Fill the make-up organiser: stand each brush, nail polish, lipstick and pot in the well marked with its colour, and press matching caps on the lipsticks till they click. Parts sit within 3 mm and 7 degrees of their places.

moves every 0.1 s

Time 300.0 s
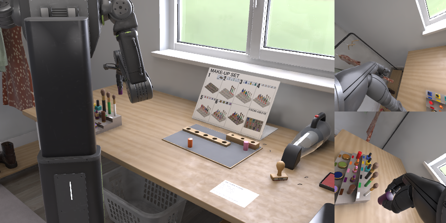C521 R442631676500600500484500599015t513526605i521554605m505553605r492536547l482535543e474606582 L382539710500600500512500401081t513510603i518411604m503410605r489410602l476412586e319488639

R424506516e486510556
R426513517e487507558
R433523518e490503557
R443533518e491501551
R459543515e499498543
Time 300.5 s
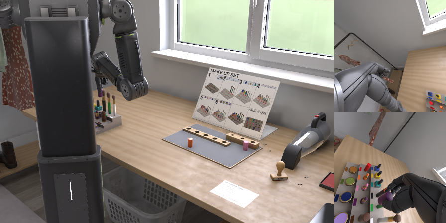C521 R416638684501600500484500599015t513526605i521554605m505553605r492536547l482535543e468609600 L382539710500600500512500401081t513510603i518411604m503410605r489410602l476412586e319488639

R474549510e502497532
R487548505e504498521
R495543501
R499530499
hold
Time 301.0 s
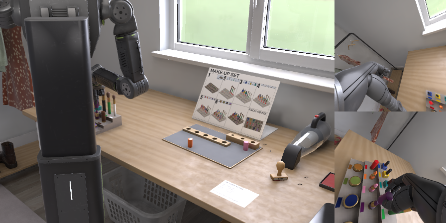C521 R412654686500600500484500599015t513526605i521554605m505553605r492536547l482535543e467609606 L382539710500600500512500401081t513510603i518411604m503410605r489410602l476412586e319488639

hold
R499503499
hold
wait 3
R499501498
R499502498
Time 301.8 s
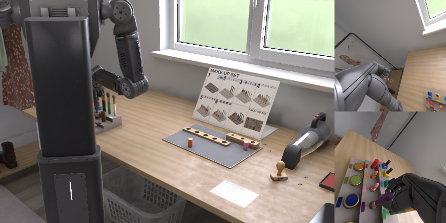C521 R412655686500600500484500599015t513526605i521554605m505553605r492536547l482535543e467609606 L382539710500600500512500401081t513510603i518411604m503410605r489410602l476412586e319488639

hold
hold
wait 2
R499501497501500500500
R499502497502500499500
R499503497
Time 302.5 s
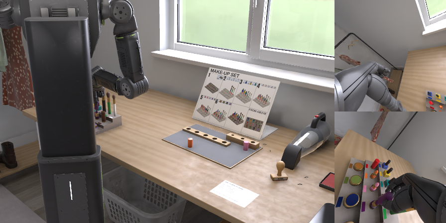C521 R412655686500600501484499599015t513526605i521554605m505553605r492536547l482535543e467609606 L382539710500600500512500401081t513510603i518411604m503410605r489410602l476412586e319488639

R499505497502500500500
R499507498
R499508498
R499508498
R499508498
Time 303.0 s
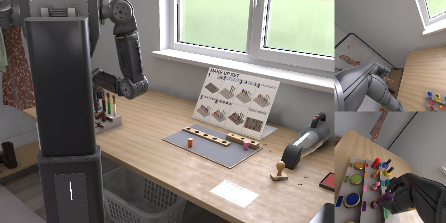C521 R412657686500600503484497599015t513526605i521554605m505553605r492536547l482535543e467609605 L382539710500600500512500401081t513510603i518411604m503410605r489410602l476412586e319488639

R499508498
R499508498
R499508499
R499508499
R499507499
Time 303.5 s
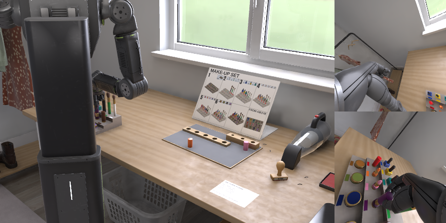C521 R412660686500600502484497599015t513526605i521554605m505553605r492536547l482535543e466609605 L382539710500600500512500401081t513510603i518411604m503410605r489410602l476412586e319488639

R499507498
R499507498
R499508498t502510497i498494498r499501499
R499508498e504498512
R499508499e507497514
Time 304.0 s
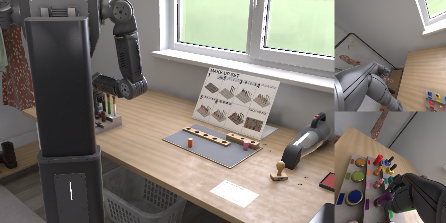C521 R412662686500600503484497599015t514526605i520554605m505553605r491536547l482535543e466609605 L382539710500600500512500401081t513510603i518411604m503410605r489410602l476412586e319488639

R499508499e509497516
R500507499e508497516
Rt500509497m500498499e507498513
Rt499507498i500495499
R499502498r500500501
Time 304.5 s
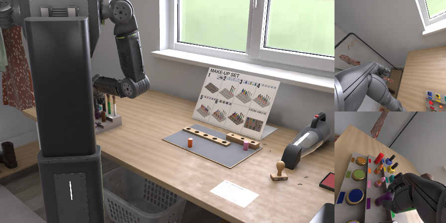C521 R412665686500600503484497599015t515526604i519554605m505553605r491536547l482535543e468608607 L382539710500600500512500401081t513510603i518411604m503410605r489410602l476412586e319488639

hold
Ri499495499
hold
Rt500506499i499496499m500498500
Rt500502500i500499500m500499500
R499502499t500499500i500501500m500501500
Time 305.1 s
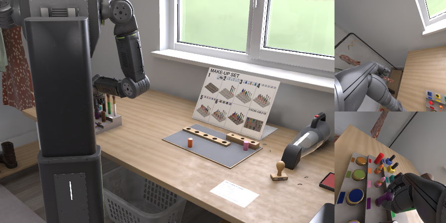C521 R412665686499600503484497599016t513525605i520554605m505553605r491536548l482535543e468608607 L382539710500600500512500401081t513510603i518411604m503410605r489410602l476412586e319488639

hold
R499501499t500498500i500502500m500502500
R499496498t500498500i500503500m500503500
R499489498t500497500i500504500m500504500
R499485499499500499500t500497500i500502500r500499502l500499502
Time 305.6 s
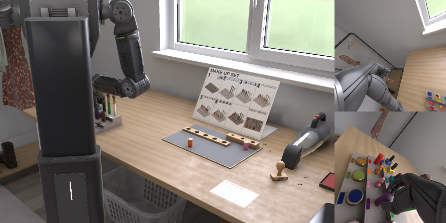C521 R412664686499600502484497599022t513522605i520558605m505557605r491536548l482535543e468608607 L382539710500600500512500401081t513510603i518411604m503410605r489410602l476412586e319488639

R498484501497500499500r500499503l500499503
R498489501r500498505
Rt499499500l501499504
Rr500500503
Rr500500502l501499503
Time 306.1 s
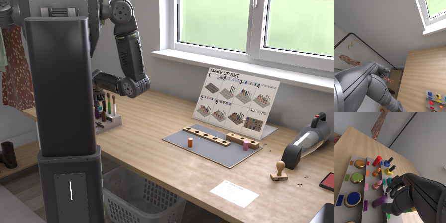C521 R411660686500600500484500599026t513520605i520559605m505559605r491534554l482532549e468608609 L382539710500600500512500401081t513510603i518411604m503410605r489410602l476412586e319488639

Rr500500502
hold
Rt500504500i500497500m500497500
Rt500506500i500495500m500495500
Rt500506500i500494500m500495500
Rt500506500i500494500m500495500
R500501498t500505500i500494500m500495500
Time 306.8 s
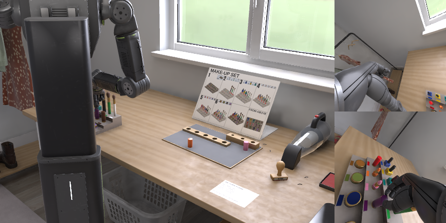C521 R411660686500600500484500599014t513526605i520553606m505553605r491534555l482532550e468608609 L382539710500600500512500401081t513510603i518411604m503410605r489410602l476412586e319488639

Rt500505500i500494500m500495500
Rt500505500i500494500m500495500
R499503499t500506500i500494500m500495500
R499505499t500506500i500494500m500495500
R499507499
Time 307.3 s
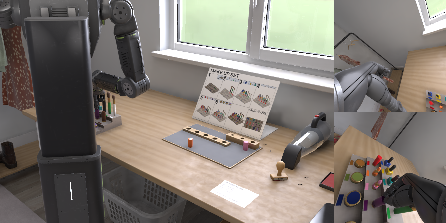C521 R412660686500600500484500599000t513535605i521544606m505545606r491534555l482532550e468608608 L382539710500600500512500401081t513510603i518411604m503410605r489410602l476412586e319488639

R499507498t500506498i499495499m500497499
R499509498t500507498m500496499r500500499l500501499
R500510498t501507498i499497499r500500498
R500508499t501508497m499496498r500500498l500501498
R500505499t501506498m499497499r500500498
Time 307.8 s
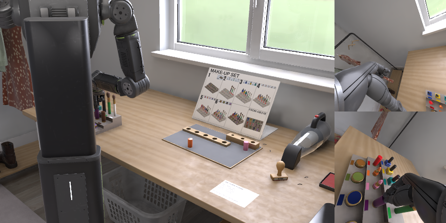C521 R411661686500600500484500599000t512537605i520542606m505543605r491534553l482533548e468608609 L382539709500600500512500401081t513510603i518411604m503410605r489410602l476412586e319488640

R500502499t501505498m500498499
R499500499t501506498m500497499
R499498499
R499495498
R499493498
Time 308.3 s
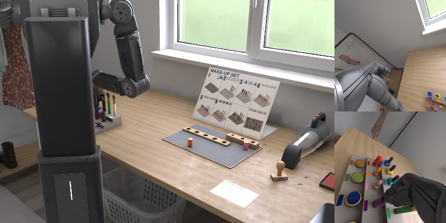C521 R411660686500600500484500599000t512536605i520542605m505543606r491534552l482533547e468608609 L382539710500600500512500401081t513510603i518411604m503410605r489410602l476412586e319488639

R499492498t501506498
R499492498
R499493499
R499493499
R499494499t500503499i499499499m500499499
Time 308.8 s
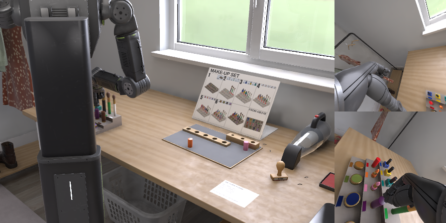C521 R411657686500600500484500599000t512536605i520542605m505543606r491534552l482533547e469608609 L382539710500600500512500401081t513510603i518411604m503410605r489410602l476412586e319488639

Rr500500501l500500501
Rt501504499
Rt501506498i499497499m500498499
Rm500497499r500500499l501500499
hold
Rr500500498
Rt501505499m500498499r500500499
Ri500497499
Rt501504499
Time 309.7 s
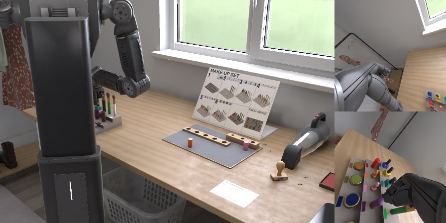C521 R411656686500600500484500599000t513536605i520542605m506543606r492534552l482533547e469608609 L382539710500600500512500401081t513510603i518411604m503410605r489410602l476412586e319488639

Ri500498499r500500501
Rl500500501
Rr500500501
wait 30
R504499489t500503499i499499500m500499499
R511498479500502500500t500495500i500505501m500506500r500500501l500500501
R522499465500505500500t500485500i501513501m500515500r500500502e526496477
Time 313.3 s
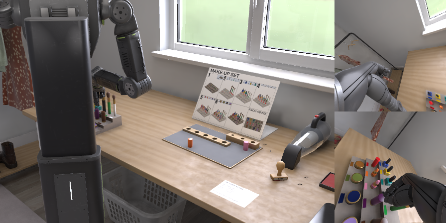C521 R413655684500600500484500599000t513536605i520544606m506545605r492534553l482533548e470608607 L382539710500600500512500401081t513510603i518411604m503410605r489410602l476412586e319488639

R532502455500509500500t500481500i500515500m500517500l500500501
R543505449500513500500i500516500m500513500l500500501
R551507448500516500500i499509499r500500501
R557508449500518499500
R560509452500520499500t500498500
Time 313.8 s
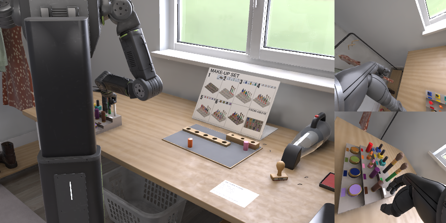C521 R431657665499600500503500600032t513517605i520562605m506562605r492534555l482533549e482605588 L382539710500600500512500401081t513510603i518411604m503410605r489410602l476412586e319488639

R563509455500522499500e533476457
R565510457500523499500
R567509460500524499500
R569509462500525499500
R570509464500526499500
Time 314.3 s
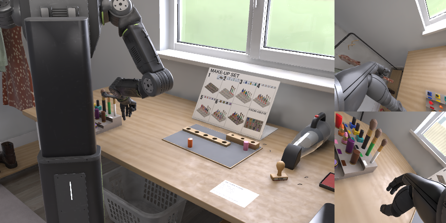C521 R457660650499600500533501594033t513516605i520562605m506562605r492534555l482533550e492594569 L382539710500600500512500401081t513510603i518411604m503410605r489410602l476412586e319488639

R571509466500526499500e518473474
R571508468500526499500e516475479
R571508471500527499500e514478483
R571508472500527499500e512481487
R572508474500527498500e510485491
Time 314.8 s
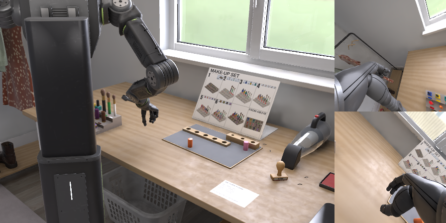C521 R481663639499600500561501579033t513516605i520562605m506562605r492534555l482533550e496584558 L382539710500600500512500401081t513510603i518411604m503410605r489410602l476412586e319488639

R572507475500527498500e509487494
R572507476500527499500e509490498
R573506477500528499500e510493501
R574506477500528499500e511495505
R575506479500528499500e513497509
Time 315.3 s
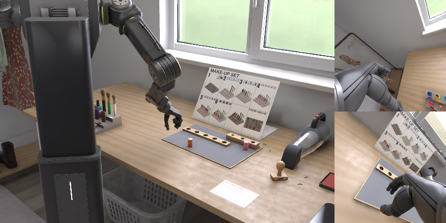C521 R512665630499600500587501550033t513516605i520562605m506562605r492534555l482533550e498578554 L382539710500600500512500401081t513510603i518411604m503410605r489410602l476412586e319488639

R575506479500527499500e514499513
R576505480500526499500e516500517
R576505480500526499500e518502521
R576504481500525499500e519503525
R576504482500524499500e521504529
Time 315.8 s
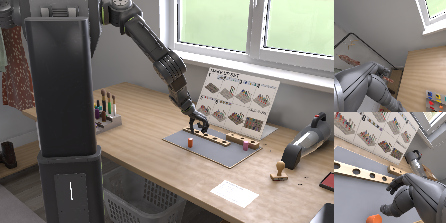C521 R542667623499600500598501519033t513516605i520562605m506562605r492534555l482533550e503577556 L382539710500600500512500401081t513510603i518411604m503410605r489410602l476412586e319488639

R576503482500523499500e522504533
R577502482500522499500e523504538
R576501482500521499500e523504542
R575501482500520499500e523505547
R572500481501517499500e523505550
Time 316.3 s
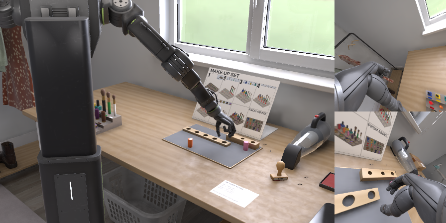C521 R571669617499600500600501491033t513516605i520562605m506562605r492534555l482533550e510577566 L382539710500600500512500401081t513510603i518411604m503410605r489410602l476412586e319488639

R568500481500513499500
R557499482500509499500
R545499485
R528499489
hold
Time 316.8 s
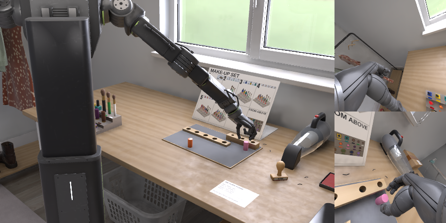C521 R590669612499600500598501482033t513516605i520562605m506562605r492534555l482533550e516578580 L382539710500600500512500401081t513510603i518411604m503410605r489410602l476412586e319488639

hold
R498498497500500499500
hold
hold
R496506498
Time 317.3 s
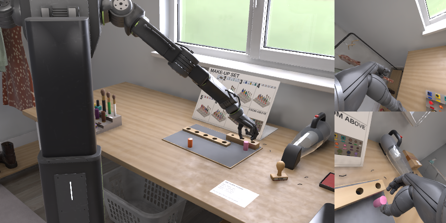C521 R592669611500600500598500481033t513516605i520562605m506562605r492534555l482533550e516578582 L382539710500600500512500401081t513510603i518411604m503410605r489410602l476412586e318488639

R496513498
R496517498
R495516498
R494510499
hold
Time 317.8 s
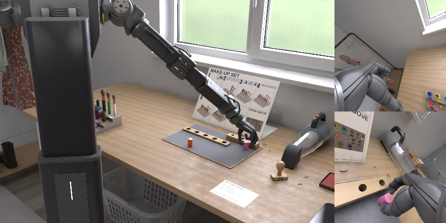C521 R592676611499600500598500481033t513516605i520562605m506562605r492534555l482533550e514582589 L382539710500600500512500401081t513510603i518411604m503410605r489410602l476412586e319488639

hold
hold
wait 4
R494497498t500506500i500495500m500495500
hold
R493498498t500506500i500495500m500494500
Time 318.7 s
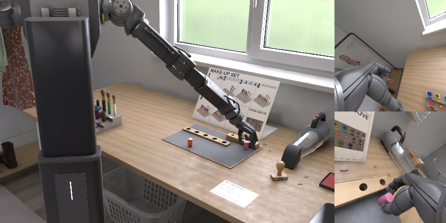C521 R592676611500600500598500481026t513520605i520559605m506559605r492534555l482533550e514583590 L382539710500600500512500401081t513510603i518411604m503410605r489410602l476412586e319488639

Rt500505500i500495500m500494500
Rt500505500i500495500m500494500
Rt500505500i500495500m500494500
Rt500501500i500495500m499499500
Rt500504499i500499500m499498499
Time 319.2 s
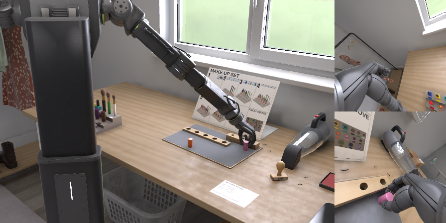C521 R592676611500600500598500482016t513524605i520553606m506553606r492534555l482533550e514583590 L382539710500600500512500401081t513510603i518411604m503410605r489410602l476412586e319488639

Rt500509497i499498499m499496498r500500499
Rt501512496i499497498m500494497r500500497l500500498
Rt501509497m500495498l501500498
Rt501508498
Rr500500498l501500498
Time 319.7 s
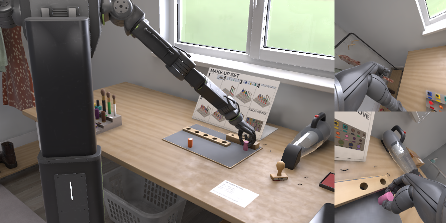C521 R592677611500600500598500481015t513525604i520553605m505553605r492534553l482533548e514583590 L382539710500600500512500401081t513510603i518411604m503410605r489410602l476412586e319488639

Rt500508498r500500498
hold
Rr500500498l500500498
R495491499
R493481500
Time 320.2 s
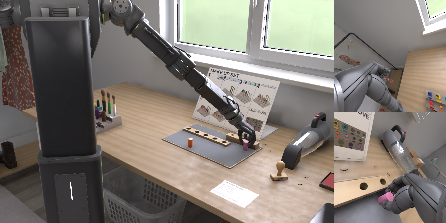C521 R592676611500600500598500481015t513525604i520553605m505552605r492534550l482533545e514583590 L382539710500600500512500401081t513510603i518411604m503410605r489410602l476412586e319488639

R485472503500498500500
R472467507500494500500r500501499l500501499
R457468513500490500500t500509498i499496499e505474459
R443471517500487501500t500510497i499495499m500495498r500501499
R434476520500484501500t501512497m500494498r500501499l500501499
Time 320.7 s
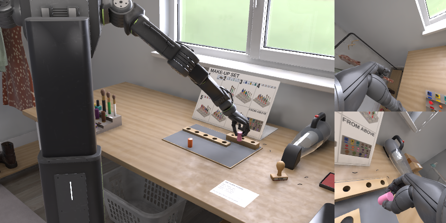C521 R582665614501600499599499489015t512525604i520553605m505553605r492535549l482534544e515574572 L382539710500600500512500401081t513510603i518411604m503410605r489410602l476412586e318488639

R429480522501482501500r500501498
R427484522501480501500t501511497
R427485522501479501500
R426487522501478501500e489503486
R426487523500477501500e489505490
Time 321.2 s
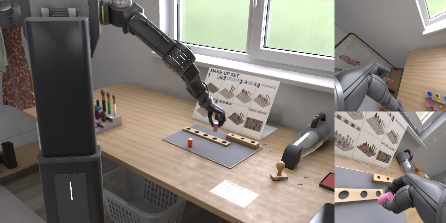C521 R558658623501600499599499512014t512526604i520553605m505553606r492536547l482535543e510570558 L382539710500600500512500401081t513510603i518411604m503410605r489410602l476412586e319488639

R426488523500476501500e492505494
R427488523500475501500e497503500
R427489523500475501500e502502504
R427489523501475501500e505502508
R428490523501474501500
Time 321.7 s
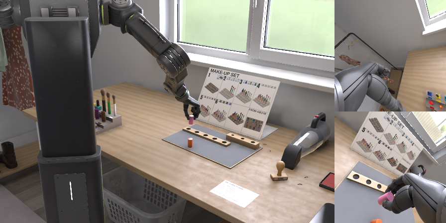C521 R528653633501600499589500545014t512526604i520553605m505553606r492536547l482535543e506570554 L382539710500600500512500401081t513510603i518411604m503410605r489410602l476412586e319488639

R429490523501474501500
R430490523500473501500
R431490522500473501500e513509524
R431490523500473501500e514511528
R432490523500474501500e514514532
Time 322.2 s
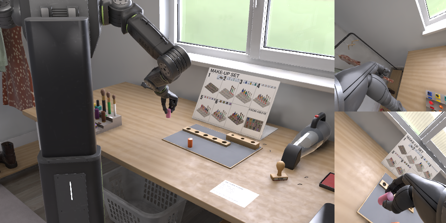C521 R505649641501600500571500570014t512526604i520553605m505553606r492536547l482535543e507573557 L382539710500600500512500401081t513510603i518411604m503410605r489410602l476412586e319488639

R432490524500474501500e511517536
R432491523500474501500e509520539
R432491524500473501500
R432492524500473501500
R432491525500473501500
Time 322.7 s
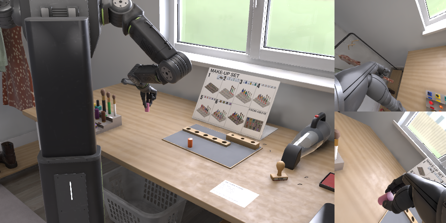C521 R479645651500600500544500590014t512526604i520553605m505553606r492536547l482535543e508581568 L382539710500600500512500401081t513510603i518411604m503410605r489410602l476412586e319488639

R431492526500473501500
R430492528500473500500
R429492529500473500500
R429493530500474501500e481529558
R429494531500474501500e477527560
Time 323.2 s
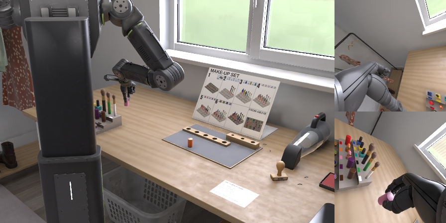C521 R453642662501600499511500599014t512526604i520553605m505553606r492536547l482535543e502593584 L382539710500600500512500401081t513510603i518411604m503410605r489410602l476412586e319488639

R430495532500475501500e473524561
R430496533500475501500e469522561
R431498535501476501500e465518561
R431501537501477501500e462514561
R433505539501479500500
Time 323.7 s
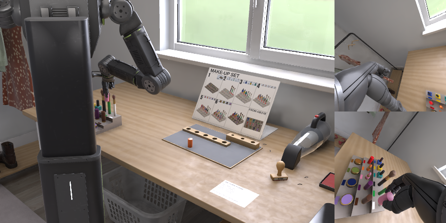C521 R427640675500600499480501598014t512526604i520553605m505553606r492536547l482535543e488603605 L382539710500600500512500401081t513510603i518411604m503410605r489410602l476412586e319488639

R436509541501480500500
R442517541500482501500
R452525539500484501500
R465532532500487501500
R478535522501491501500
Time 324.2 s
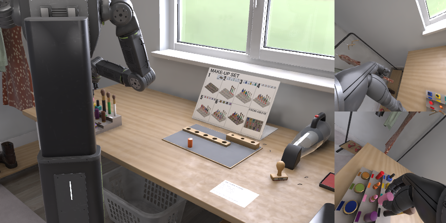C521 R404647691500600499455501589014t512526604i520553605m505553606r492536547l482535543e473604622 L382539710500600500512500401081t513510603i518411604m503410605r489410602l476412586e319488639

R488531513
hold
R498511502501499500500
Ri499494498
hold
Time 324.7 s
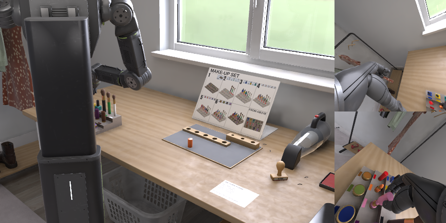C521 R402655695500600500451500587014t512526604i520553605m505553606r492536547l482535543e469604625 L382539710500600500512500401081t513510603i518411604m503410605r489410602l476412586e319488639

hold
Rt500507498i499496499m500495498
hold
R499501498502500499500r500500501
R499503498
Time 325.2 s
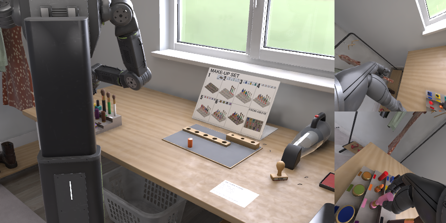C521 R402655695500600500451500587015t512525604i520553605m505552606r492536547l482535543e469604624 L382539710500600500512500401081t513510603i518411604m503410605r489410602l476412586e319488639

R499505498
R499506499
R499507499
R499507499
R499508498
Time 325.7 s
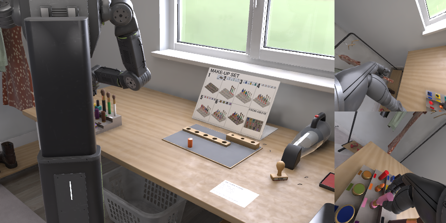C521 R402657695500600501451499587015t512525604i520553605m505552606r492536548l482535543e469605624 L382539710500600500512500401081t513510603i518411604m503410605r489410602l476412586e319488639

R499508498
R499508498
R499508498
R499508498
R499508498
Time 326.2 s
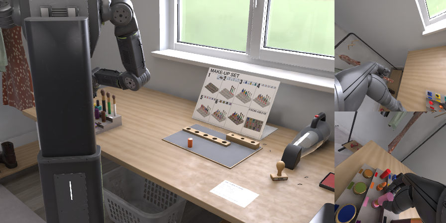C521 R401660695500600501451499587015t512525604i520553605m505552606r492536548l482535543e468605624 L382539710500600500512500401081t513510603i518411604m503410605r489410602l476412586e319488639

R499507499
R499507499
R499507498
R499508498
R499508498
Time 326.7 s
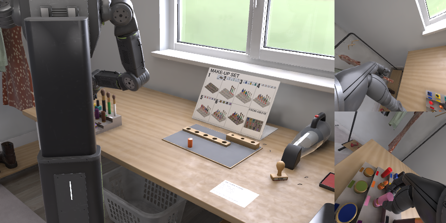C521 R402663695501600501451499587015t512525604i520553605m505552606r492536548l482535543e467605623 L382539710500600500512500401081t513510603i518411604m503410605r489410602l476412586e319488639

R499508498
R499508498
R499506498
R499504498
hold
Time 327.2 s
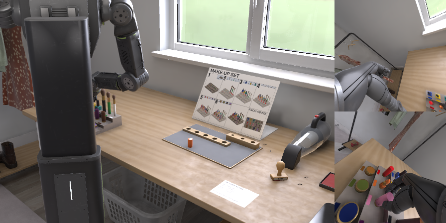C521 R401665695500600502451499587015t512525604i520553605m505552606r492536548l482535543e466605623 L382539710500600500512500401081t513510603i518411604m503410605r489410602l476412586e319488639

hold
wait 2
R499502499t501504499i500498499m500498499
Rt500501500i500500501m500500501
Rt500499500i500501500m500501500
Rt500498500i500502500m500502500
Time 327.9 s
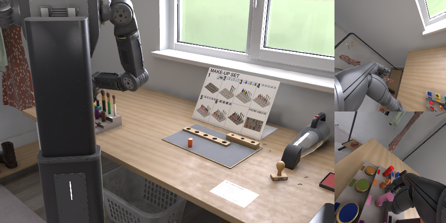C521 R401665695500600502451499587017t512524605i520553606m505553606r492536548l482535543e466605623 L382539710500600500512500401081t513510603i518411604m503410605r489410602l476412586e319488639

R499496498t500498500i500502500m500502500
R499489498t500497500i500503500m500503500
R499484498i500503500m500504500r500500501l500500501
R499483498499500500500r500499504l500498502
R499487498r500499503l501497503
